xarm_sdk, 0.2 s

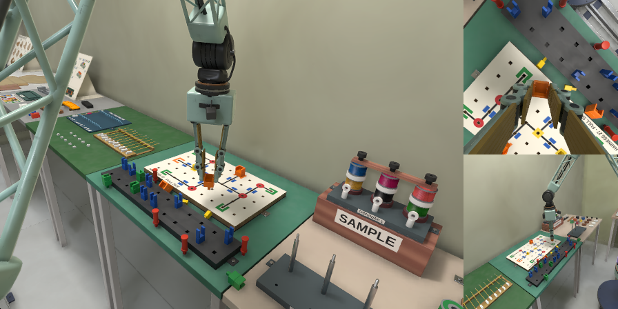R 627 276 115, -1 -2 -100, -59 81 -1, 29. Base. Camera 103 -249 530, 69 58 -43, 67 -74 7
arm.set_servo_cartesian([626.7, 275.6, 115.5, -179.4, -1.0, -143.9])
arm.set_gripper_position(141)
base.move(0.0, 0.0, 0.0)

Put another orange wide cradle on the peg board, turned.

arm.set_servo_cartesian([648.4, 327.3, 114.4, -179.8, -0.1, -134.9])
arm.set_gripper_position(94)
base.move(0.0, 0.1, 0.0)
